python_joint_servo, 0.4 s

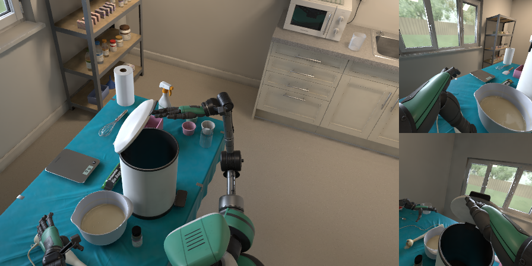R joints 151 70 -46 84 110 -96 29, 435 -333 476, 31 56 -77, 88 15 46, 27, tips 56 104 74, 26 139 102, 4 153 103, -18 145 98, -40 123 85. L joints 131 49 -82 90 111 -44 31, 676 65 231, 2 -67 -74, -92 28 -29, 96, tips 15 36 106, 21 -130 107, 4 -131 108, -13 -131 105, -31 -125 83. Torso joints 46. Camera 113 543 1336, 18 -71 -68, -94 -33 9
right.servo_j([2.627, 1.218, -0.809, 1.460, 1.920, -1.679, 0.500])
right.gripper.move(0.027)
right.move_thumb(0.056, 0.104, 0.074)
right.move_index(0.026, 0.139, 0.102)
right.move_middle(0.004, 0.153, 0.103)
right.move_ring(-0.018, 0.145, 0.098)
right.move_little(-0.040, 0.123, 0.085)
left.servo_j([2.280, 0.863, -1.438, 1.565, 1.946, -0.775, 0.534])
left.gripper.move(0.096)
left.move_thumb(0.015, 0.036, 0.106)
left.move_index(0.021, -0.130, 0.107)
left.move_middle(0.004, -0.131, 0.108)
left.move_ring(-0.013, -0.131, 0.105)
left.move_little(-0.031, -0.125, 0.083)
torso.move(0.046)

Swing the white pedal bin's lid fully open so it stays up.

right.servo_j([2.738, 0.883, -0.879, 1.053, 1.697, -1.724, 0.379])
right.gripper.move(0.029)
right.move_index(0.026, 0.143, 0.097)
right.move_middle(0.005, 0.155, 0.100)
right.move_ring(-0.018, 0.144, 0.098)
left.servo_j([2.279, 0.863, -1.437, 1.564, 1.947, -0.776, 0.532])
left.move_index(0.020, -0.130, 0.106)
left.move_ring(-0.013, -0.132, 0.104)
left.move_little(-0.030, -0.125, 0.083)
